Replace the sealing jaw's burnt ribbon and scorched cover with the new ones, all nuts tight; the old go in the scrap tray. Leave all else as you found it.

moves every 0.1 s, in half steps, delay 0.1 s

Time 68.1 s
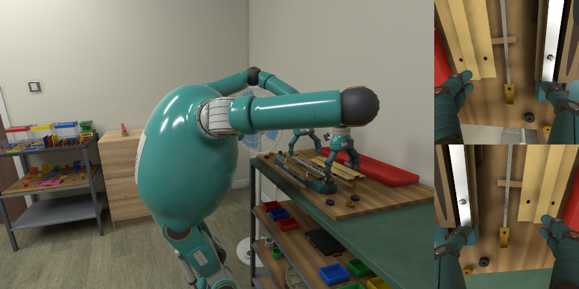C516 R612593464512599505592487536113t500434645i512564647m488564647e579524392 L598594521513599502401513489112t500565646i512437646m488436646e545507572

hold
R499494506t500502500 L501494496
R499488506 L501486496
R499476506t500502500 L501476496
R497468505 L501470494
R499472504 L501472494
R499480504t500502501 L501478494
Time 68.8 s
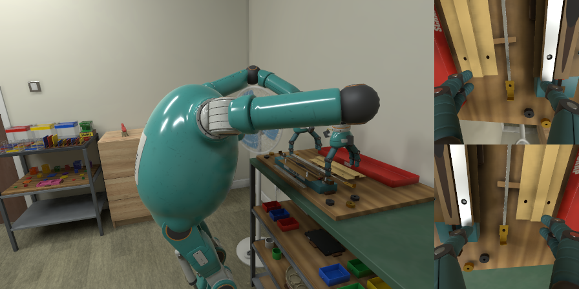C516 R612588464512599506592486536112t500435645i512564647m488564647e578521391 L598590521513599502402513489112t500566646i512437646m488436646e544504572

R499488504 L501488496498496500500
hold
Lt500498500
Rt500501501
R501498506 L503498495
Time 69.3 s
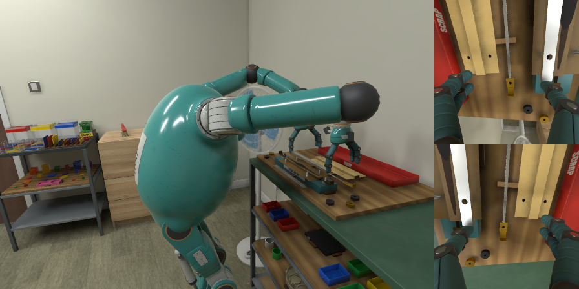C516 R612587464512599506592486536111t500436646i512564647m488564647e578521391 L598588521513599502402513488112t500565646i512437646m488436646e544504572

R513498509t500501500 L514498497
R523500511t500500499 L527498500
R530500513 L536500504
R532504515 L536504504e510508483
R524514513 L527514500
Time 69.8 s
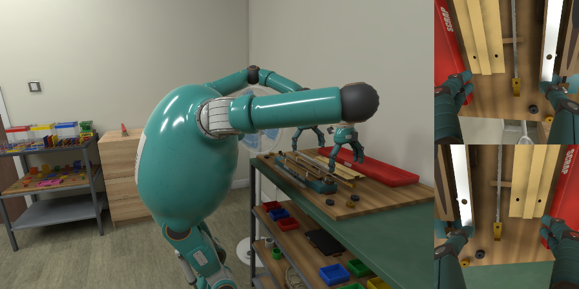C516 R616587465512599506592487536112t500435645i512564647m488564647e580522394 L603588523513599502402513488111t500565646i512437646m488436646e545506571

R512524507t500501501 L516524496
R503538505 L507538494
R499546506 L503544495
R499544506 L501542494
R499534506 L501536494
